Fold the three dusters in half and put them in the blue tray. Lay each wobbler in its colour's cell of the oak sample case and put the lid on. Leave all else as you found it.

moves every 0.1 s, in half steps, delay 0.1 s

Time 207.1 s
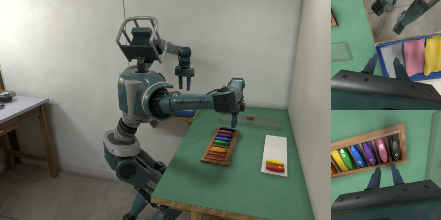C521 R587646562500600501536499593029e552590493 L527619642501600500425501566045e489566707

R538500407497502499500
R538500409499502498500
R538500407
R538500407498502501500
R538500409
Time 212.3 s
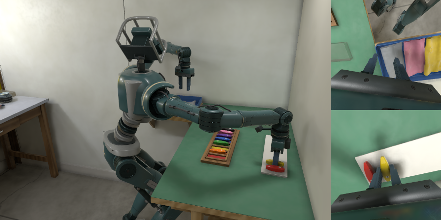C521 R613659498500600500541500591022e540599480 L527619642500600500425501566045e489565707

R500458500
R499454503
R492456507
R471464519
R450472532
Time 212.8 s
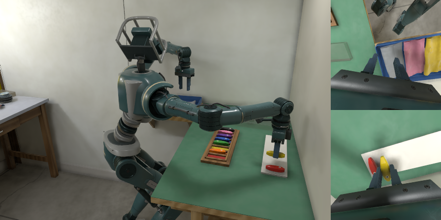C521 R613649499500600500541500591022e539598480 L527619642500600500425501566045e489565707

R437482543500498500500
R430494547500496500500
R427498551
R427500551500498500500
R425500551
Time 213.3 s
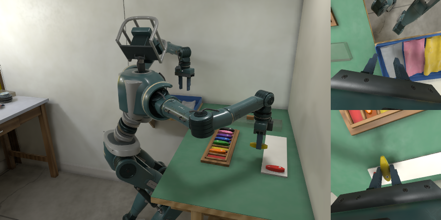C521 R596645510500600500540500592022e530602474 L527619642500600500425501566045e489565707

R425500550501498502500
R426498549501496502500
R427498551
R425500551e486512497
R428502548501498502500e489514498
